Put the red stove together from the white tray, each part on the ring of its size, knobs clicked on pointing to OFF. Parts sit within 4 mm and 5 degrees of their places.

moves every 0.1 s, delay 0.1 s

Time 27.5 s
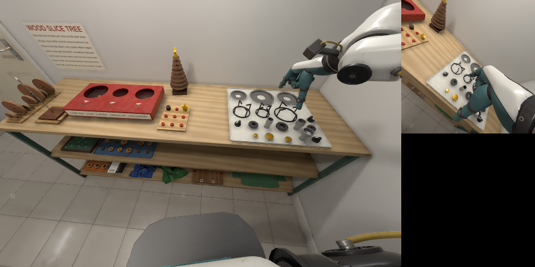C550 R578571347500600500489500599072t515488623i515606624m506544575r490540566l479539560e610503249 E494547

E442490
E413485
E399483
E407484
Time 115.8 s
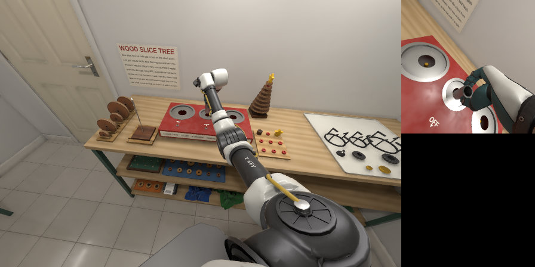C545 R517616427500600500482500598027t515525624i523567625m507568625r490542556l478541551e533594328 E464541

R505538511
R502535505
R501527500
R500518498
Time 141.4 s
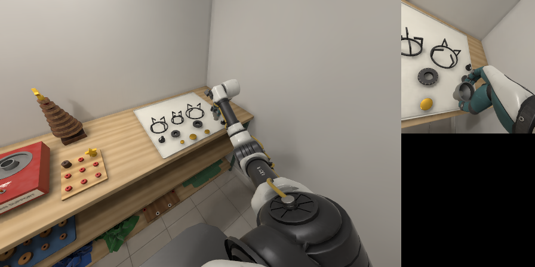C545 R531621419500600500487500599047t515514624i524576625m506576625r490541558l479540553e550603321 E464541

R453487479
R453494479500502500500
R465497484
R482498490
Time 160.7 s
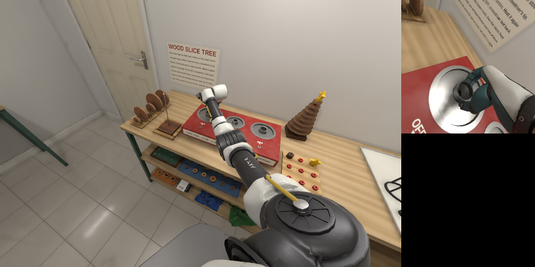C545 R523635431500600500492500600047t515515624i524578626m506576625r490543556l478542551e533595327 E464541

hold
R500498499
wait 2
R500498498
Rt501511499i499494499m501497500
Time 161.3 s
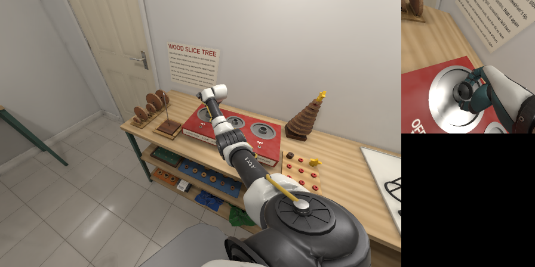C545 R523635431500600500492500600047t515515624i524578626m506576625r490543556l478542551e533594327 E464541

Rt500503500i500498500m500499500
Rt500499500i500501500m500501500
Rt500497500i500504500m499503500
Rt500495500i500506500m500506500
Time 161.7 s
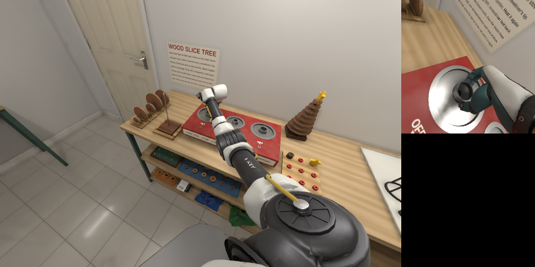C545 R523635431500600500492500600049t515513625i524578626m506576625r490543556l478542551e533595327 E464541

Rt500490500i500510500m500511500r500499502l500499501
Rt500493500i500507500r500498506l500499504
Rr500499505l500498504
R500496498t500500499r501497504l501498506
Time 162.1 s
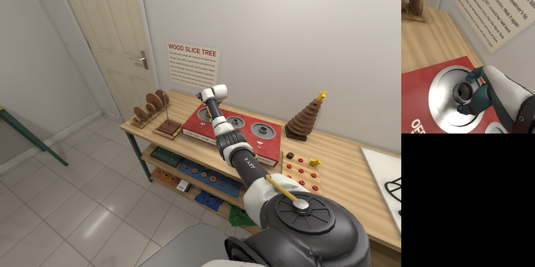C545 R523635431500600500492500600068t515505625i524588626m506587625r490541560l478541553e533595327 E464541

R500489498t500501500r500498504
R501480497l501499504
R505469492500498500500r500500502
R511466485500496500500r500501502
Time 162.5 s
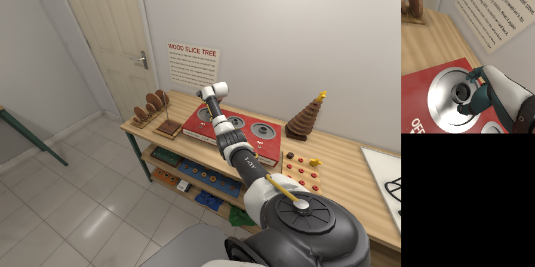C545 R524630431500600500492500600068t515505625i524588626m506588625r490539564l478539559e533594327 E464541

R521473475500494500500
R528485467500493500500
R529494465499493500500
R525497470499495500500
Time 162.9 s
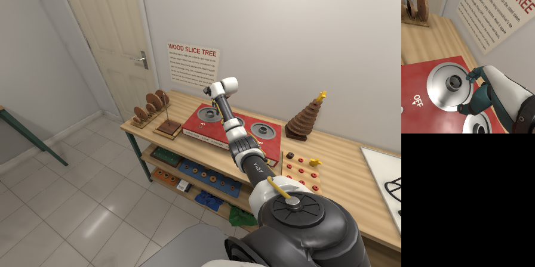C545 R532622422501600501484499599068t515506625i524588626m506588625r490540566l479539559e546600324 E464541

R514498481
R505498491
hold
hold
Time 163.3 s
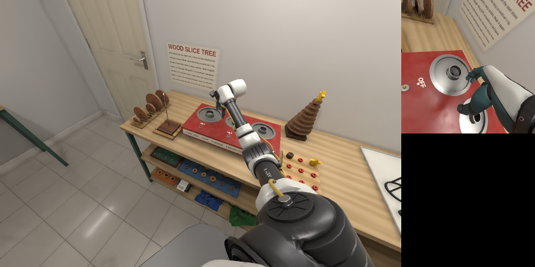C545 R536622416500600500481500598068t515506625i524588626m506588625r490540566l479539559e558603319 E464541

hold
B499499497
B496496490
B491491479
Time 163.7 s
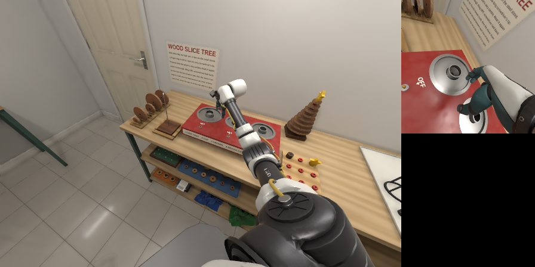C545 R537622416501600500481500598068t515506625i524588626m506588625r490540566l479539559e559603319 E464541

B487486468
B482482458
B478479449
B475476440
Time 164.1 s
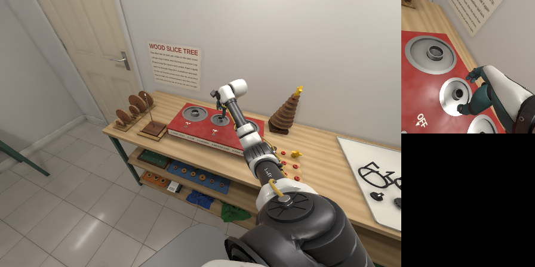C545 R537622416501600500481500598068t515506625i524588626m506588625r490540566l479539559e557603320 E464541

B472473433
R499498498 B469471427
B466470423
B465468418
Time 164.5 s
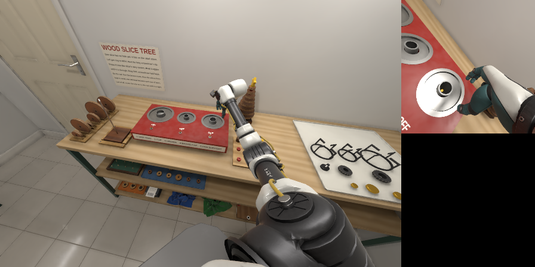C545 R537622415500600500481500598068t515506625i524588626m506588625r490540566l479539559e560603319 E464541

B464467418
B464467418
B465468419
B466469420
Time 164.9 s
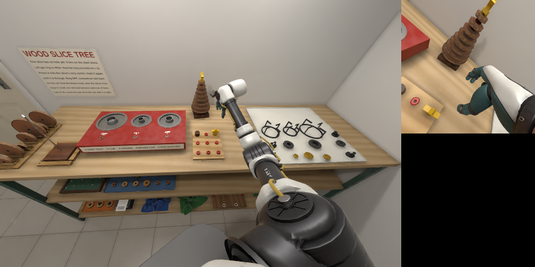C545 R536622415500600500481500598068t515506625i524588626m506588625r490540566l479539559e553603320 E464541

B468471424
B469472428
B473474436
B476477443
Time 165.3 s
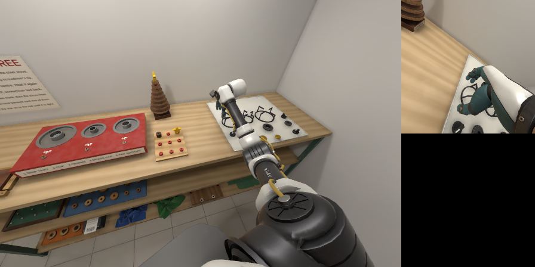C545 R536622416500600500481500598068t515506625i524588626m506588625r490540566l479539559e554603321 E464541

B480481452
B484484461
B488488471
R498499499500499500500 B493492481
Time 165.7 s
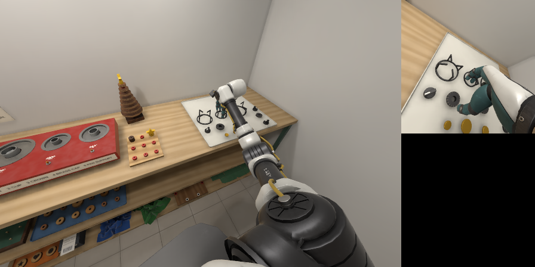C545 R536622416500600500481500598068t515506625i524588626m506588625r490540566l479539559e556603320 E464541

hold
hold
hold
hold
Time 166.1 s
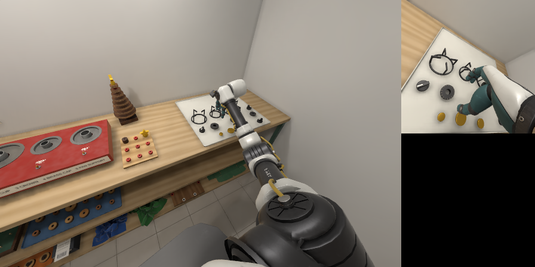C545 R536622416500600500480500598068t515506625i524588626m506588625r490540566l479539559e559603319 E464541

hold
hold
R496515499t500499500
R490532501500499500500
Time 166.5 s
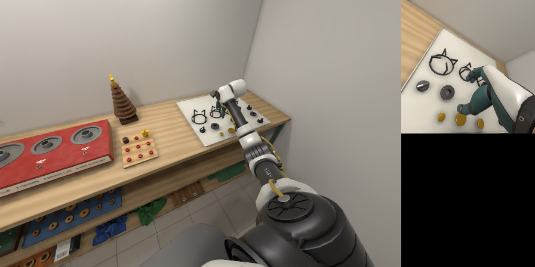C545 R536622416500600500480500598068t515506625i524588626m506588625r490540566l479539559e559603319 E464541

R486549501500498500500
R488550502
R492546500
R497537499
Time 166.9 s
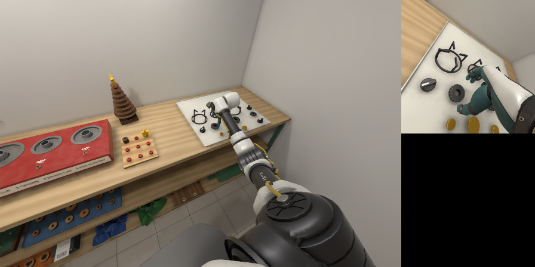C545 R532640417500600500479500598069t515505625i524588626m506588625r490540566l479539559e555608317 E464541

R499525498
R500516498
R500506499
R500502499
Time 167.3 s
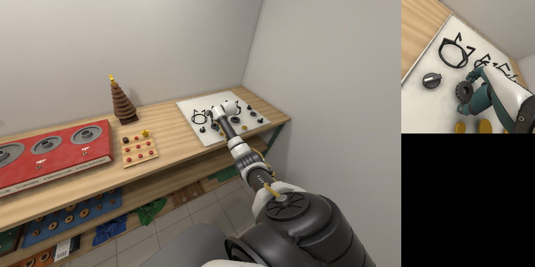C545 R532649417500600500479500598069t515505625i524588626m506588625r490540566l479539559e552611315 E464541

hold
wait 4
R499497498
hold
hold
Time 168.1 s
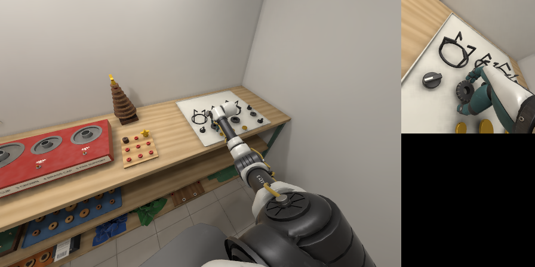C545 R532650417500600500479500598069t515505625i524588626m506588625r490540566l479539559e552611315 E464541

hold
Rt500504500i500496500m501495500
hold
Rm500495500
Rt500504500i500496500m500495500
Ri500496500m500495500
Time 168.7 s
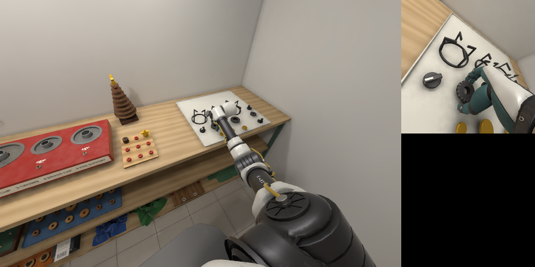C545 R532650417500600500479500598061t515508625i524585626m507583625r490540566l479539559e552612314 E464541

Rt500504500i500496500m500495500
Rt500504500i500495500m500501500
Rt500504500i500495500m500502500
Rt500499500i500499500m500499500
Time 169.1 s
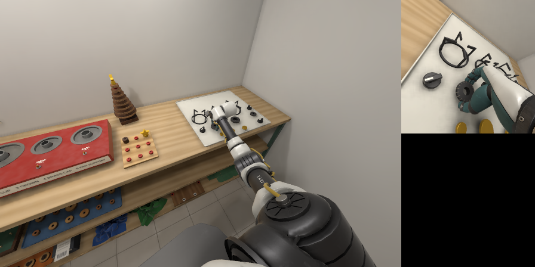C545 R532650417500600500479500598053t515512625i524580626m506580626r490540566l479539559e552612314 E464541

Rt500505499i499497499m500495499
Rt501511499i499495499m500493499r500500497l501500498
Rt501515498i499493499m500493498
Rr500500497l501500497
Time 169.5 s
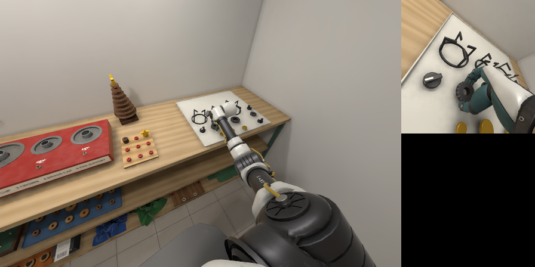C545 R532650417500600500479500598050t515513624i524579625m506578625r490540564l479539558e552612314 E464541

Rt501515498i499491499m500492498r500500497l501500497
R500495499m500492499
R500487499r500500497l500500498
R500474499r500500497l500500498
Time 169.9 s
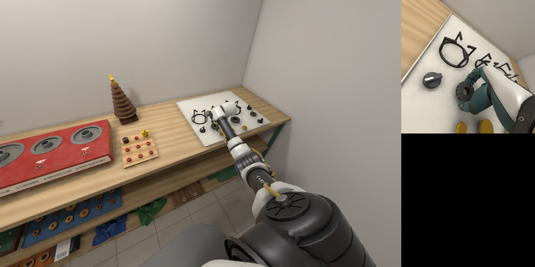C545 R532650417500600500479500598049t515514624i524578625m506578625r490540561l479539555e552612314 E464541

R499457499
R501444499500499500500r500501498l500501498
R507439503500498500500
R516442507500496500500
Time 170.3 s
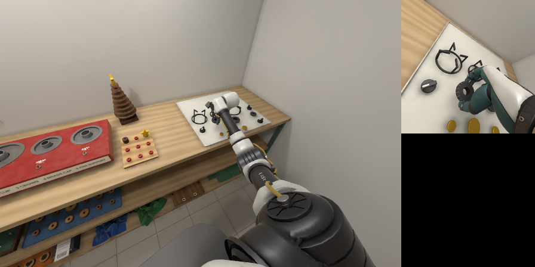C545 R532635417500600500478500598049t515514624i524578625m506578625r490540558l479540553e554608317 E464541

R527458514500496500500t500515498r500501499l500501499
R534475517500496500500
R526490512
Rr499501499l500501499
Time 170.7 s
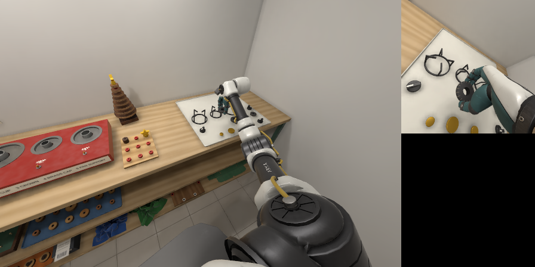C545 R540622422500600500474500596049t515514624i524578625m506578625r490541557l478541552e557598323 E464541

hold
hold
hold
hold
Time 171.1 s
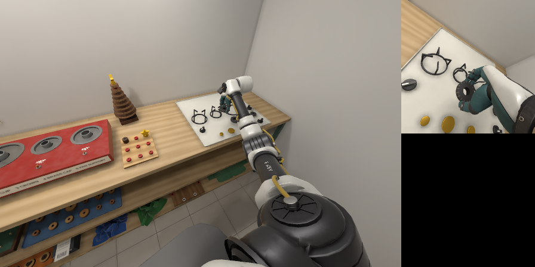C545 R543621423500600500473500596049t515514624i524578625m506578626r490542556l478542551e557596324 E464541

hold
B502503506
B504508517
B507514531
B510519543
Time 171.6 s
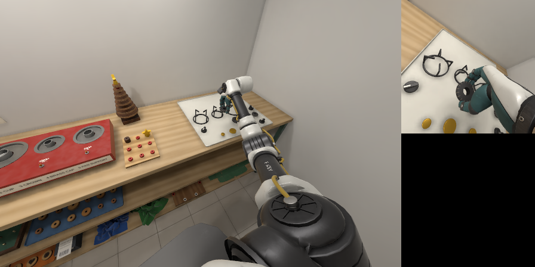C545 R543621423500600500473500596049t515514624i524578625m506578626r490542556l478542551e556597324 E464541

B513524553
B515528562
B517532570
B517535575
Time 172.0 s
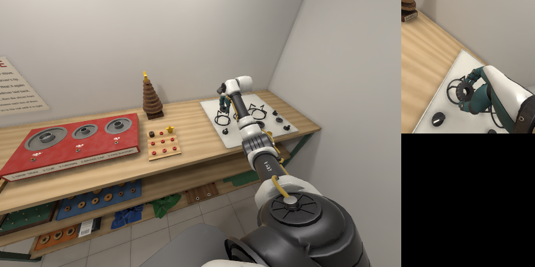C545 R542621423500600500473500596049t515514624i524578625m506578626r490542556l478542551e552597325 E464541

B518537579
B518537581
B518536580
R501497498 B517535577
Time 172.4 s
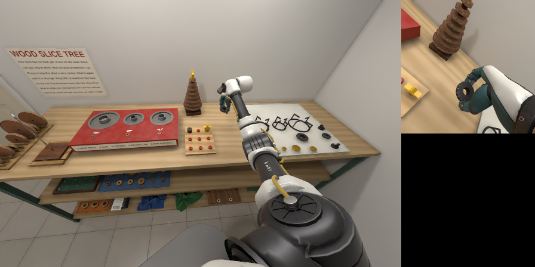C545 R543621423500600500473500596049t515514624i524578625m506578625r490542556l478542551e558597323 E464541

B516533571
B514529563
B512525555
B510520545
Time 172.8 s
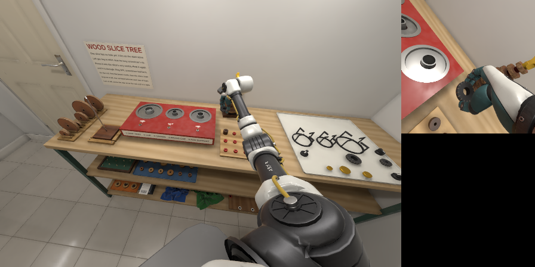C545 R543621423500600500473500596049t515514624i524578625m506578626r490542556l478542551e555596324 E464541

B508514533
B505509520
hold
hold
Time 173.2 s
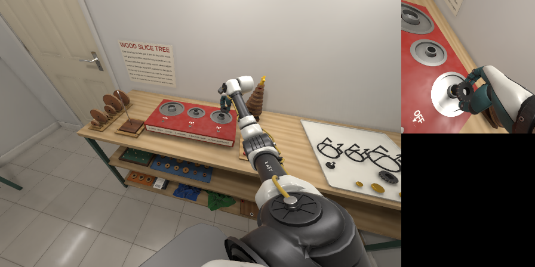C545 R544621423500600500473500596049t515514624i524578625m506578625r490542556l478542551e559596324 E464541

hold
hold
hold
hold
